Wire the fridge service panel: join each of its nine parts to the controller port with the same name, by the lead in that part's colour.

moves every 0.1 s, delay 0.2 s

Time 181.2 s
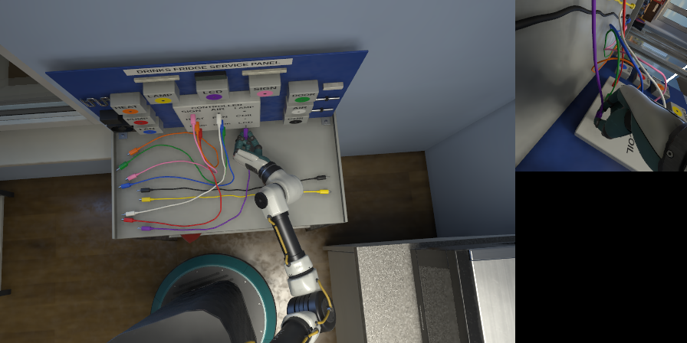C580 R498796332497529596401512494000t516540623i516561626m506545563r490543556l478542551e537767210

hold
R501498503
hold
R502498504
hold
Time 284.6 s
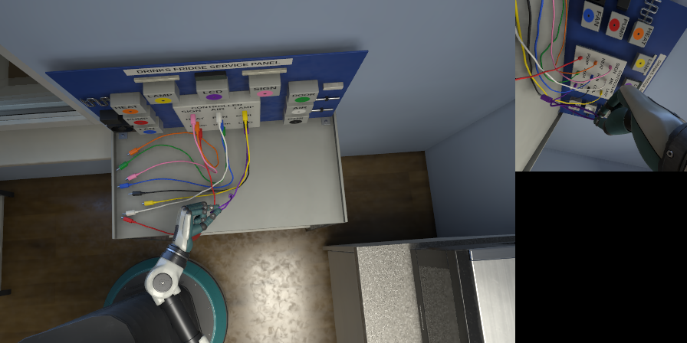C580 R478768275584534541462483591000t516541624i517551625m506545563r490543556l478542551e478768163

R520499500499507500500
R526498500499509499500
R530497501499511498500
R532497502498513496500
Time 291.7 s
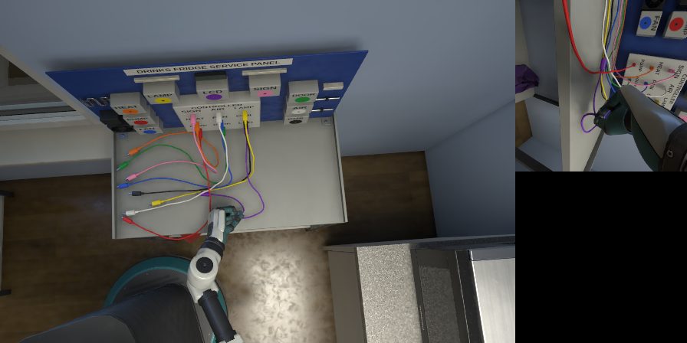C580 R493808275574559533455507589000t516542624i517551625m506545563r490543556l478542551e497756167

R535501514501508498500
R536501516500508499500
R535500517500507499500
R534499518500507499500
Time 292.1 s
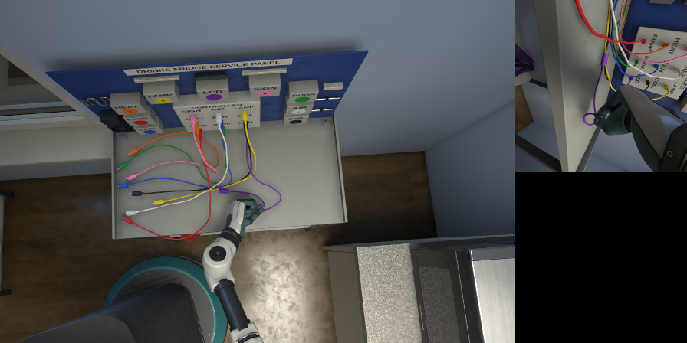C580 R508808279580554525465508593000t516542624i517551625m506545563r490543556l478542551e503753175

R533499518501506499500
R533499519501505499500
R533499520
R532499521500502500500
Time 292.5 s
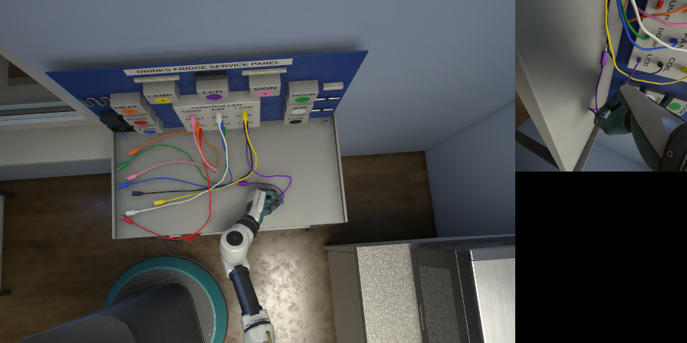C580 R522809286583554517475508596000t516542624i517551625m506545563r490543556l478542551e506750183

R530500520
R526500517
R519499513
R512498509
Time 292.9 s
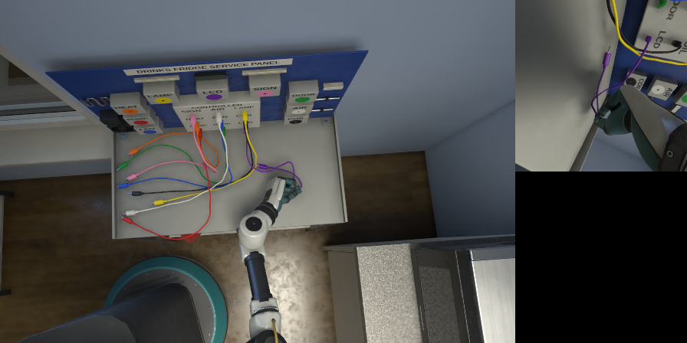C580 R536809294583554515478508597000t516542624i517551625m506545563r490543556l478542551e506750190

R506498504
R503498502
hold
hold
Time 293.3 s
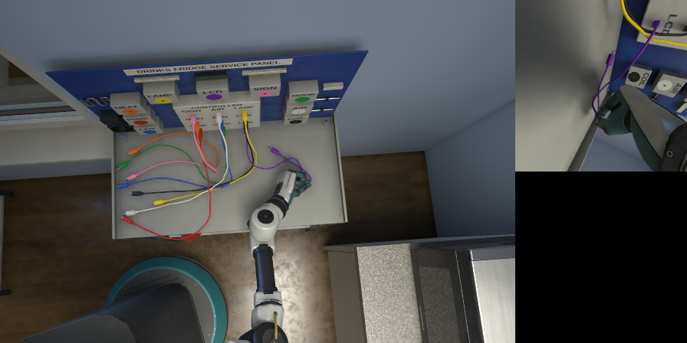C580 R542810298583554515478508597000t516542624i517551625m506545563r490543556l478542551e506750194

R499499500
hold
hold
hold
hold
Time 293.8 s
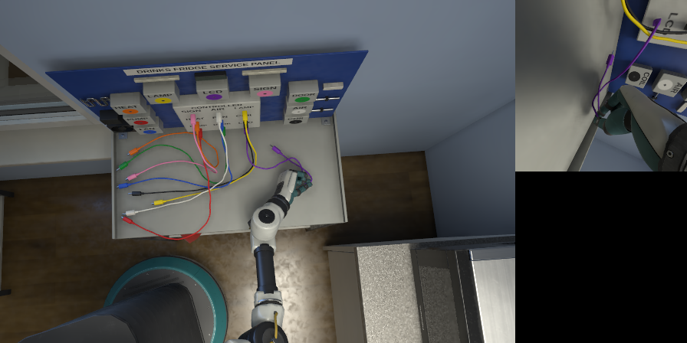C580 R543810298583553515478507597000t516542624i517551625m506545563r490543556l478542551e506750194

hold
R499498499
hold
R499497500
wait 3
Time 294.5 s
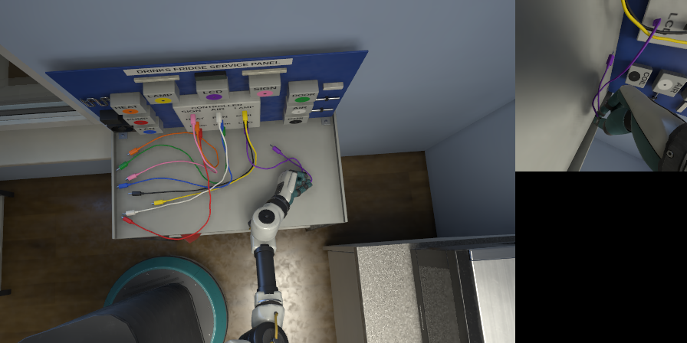C580 R543809298583553515478507597000t516542624i517551625m506545563r490543556l478542551e506750194

R497498497
R494499493500500499500
R489499487
R485499482
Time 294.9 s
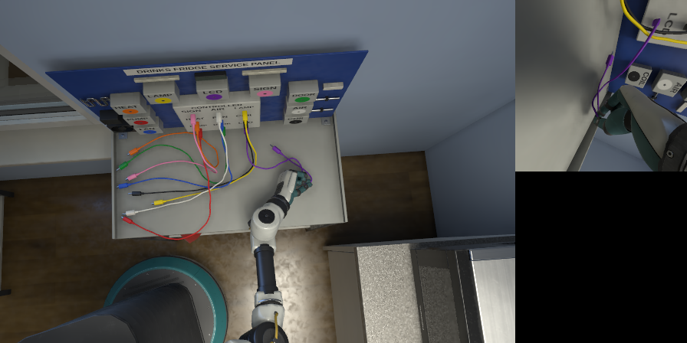C580 R542809298583553515478507597000t516542624i517551625m506545563r490543556l478542551e506750194

R482498478
R479499475
R475499475
R473500477
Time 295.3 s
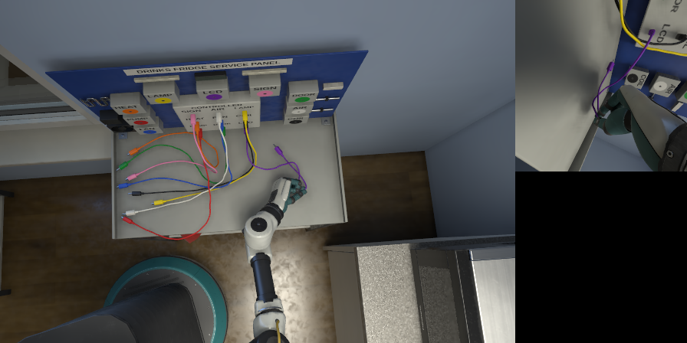C580 R537809291584553515478508597000t516542624i517551625m506545563r490543556l478542551e508747189

R471500480500500501500
R470501483
R468500486
R466499489
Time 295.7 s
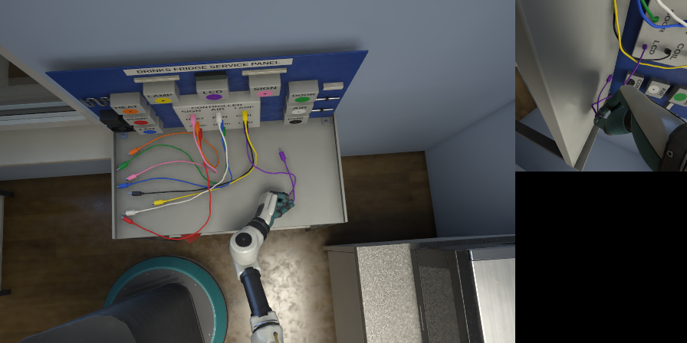C580 R527810282583553515478507597000t516542624i517551625m506545563r490543556l478542551e509746181

R465498491500499501500
R465498492499498503500
R466498493499496504500
R466498495499495506500
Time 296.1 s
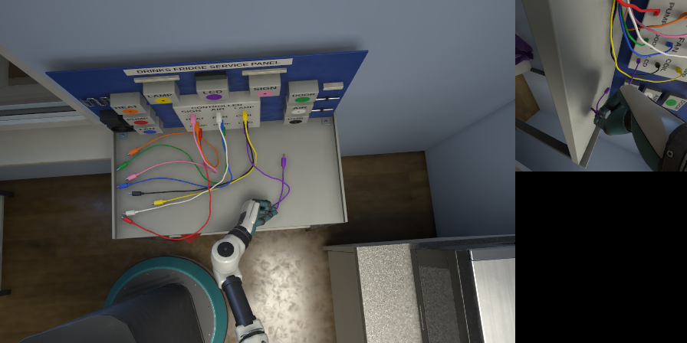C580 R514810277583554516477507597000t516542624i517551625m506545563r490543556l478542551e503753175

R466498495499493507500
R466498496499492508500
R468498496499491509500
R472497497500492508500
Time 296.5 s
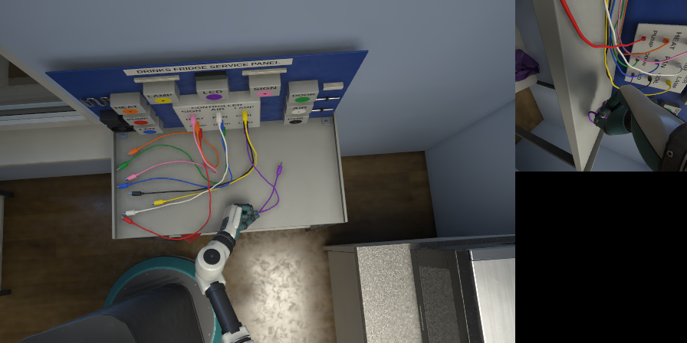C580 R501810274577560520470506595000t516542624i517551625m506545563r490543556l478542551e498757170

R479497497500494506500
R485498498500496504500
R491498499500497503500
R495498500
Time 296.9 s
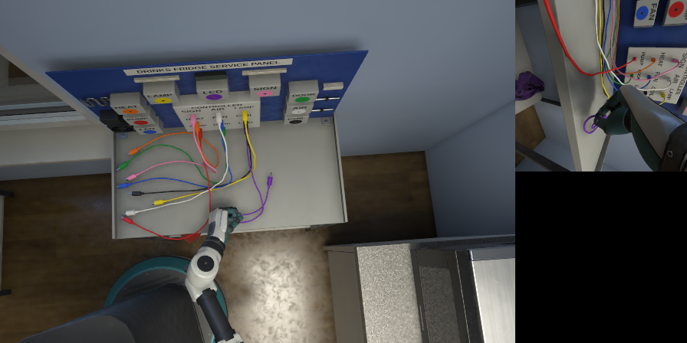C580 R490809273568568528460503592000t516542624i517551625m506545563r490543556l478542551e496757166

hold
R498499501
R498499501
hold
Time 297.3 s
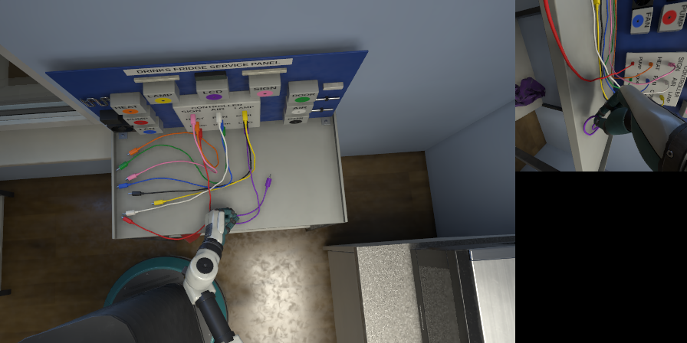C580 R488809273566569530457502590000t516542624i517551625m506545563r490543556l478542551e496757166

hold
hold
hold
R499499501
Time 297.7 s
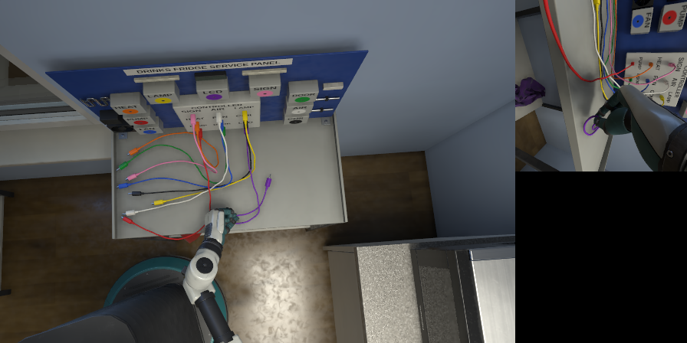C580 R487809273566569530457502590000t516542624i517551625m506545563r490543556l478542551e496757166

hold
hold
hold
R494499500
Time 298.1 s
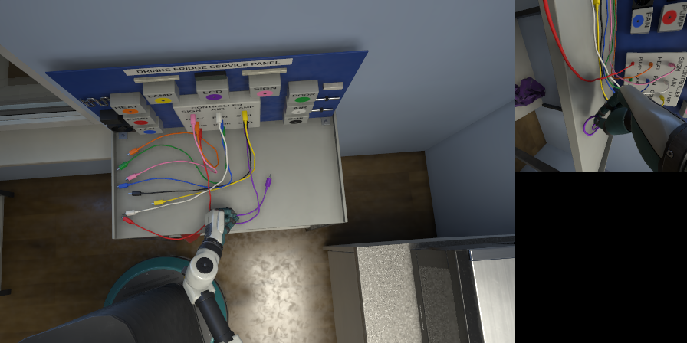C580 R488809273566569530457502590000t516542624i517551625m506545563r490543556l478542551e496757166

R490499500
R483499498
R478498497
R471497496500500503500
R468496497499500507500
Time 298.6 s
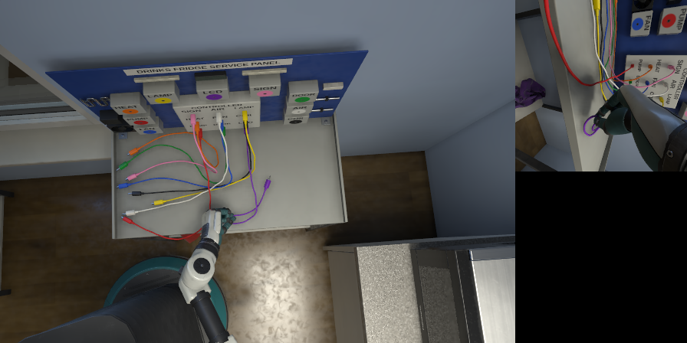C580 R484809272566569530457501590000t516542624i517551625m506545563r490543556l478542551e491760164

R469496497499500511500
R473497498499500512500
R480498498499500511500
R485497498499500508500
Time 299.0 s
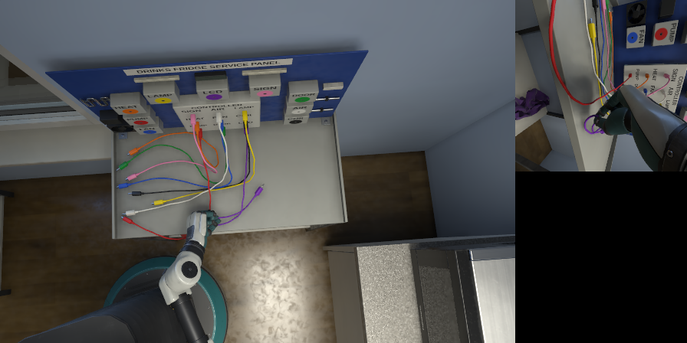C580 R474809271561573529457499590000t516542624i517551625m506545563r490543556l478542551e478767160

R491498499499500505500
hold
R497499501500500501500
hold
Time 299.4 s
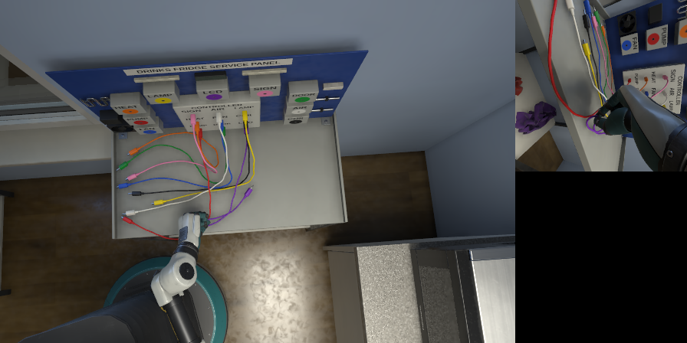C580 R466808270551581528458495591000t516542624i517551625m506545563r490543556l478542551e475768159

hold
R499499500
hold
hold
hold
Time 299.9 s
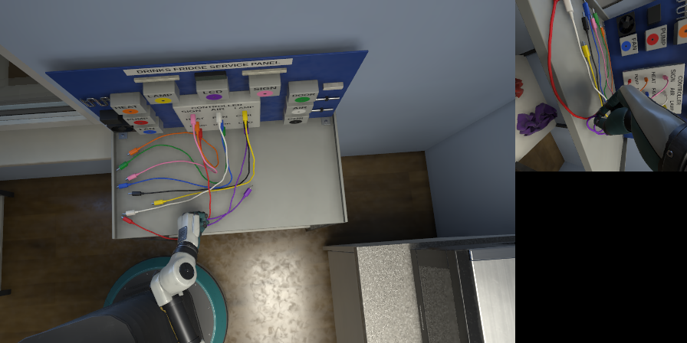C580 R466808270550582529458494591000t516542624i517551625m506545563r490543556l478542551e475768159

hold
hold
R494501500
R490504499
